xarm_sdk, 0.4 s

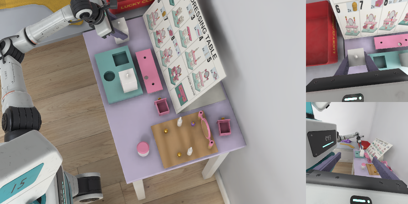R 308 -92 1054, -4 99 -17, 100 4 -1, 128. L 381 618 838, 45 8 -89, 17 -99 0, 50. Base. Camera 379 -181 2350, 5 31 -95, 99 -16 0
right.set_servo_cartesian([308.3, -91.7, 1054.4, -177.6, -80.4, 89.8])
right.set_gripper_position(850)
left.set_servo_cartesian([381.0, 617.6, 838.3, -179.8, -27.0, 9.5])
left.set_gripper_position(329)
base.move(0.0, 0.0, 0.0)

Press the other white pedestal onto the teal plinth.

left.set_servo_cartesian([377.9, 599.3, 872.5, -179.8, -26.9, 9.1])
left.set_gripper_position(263)
base.move(-0.1, 0.0, 0.0)
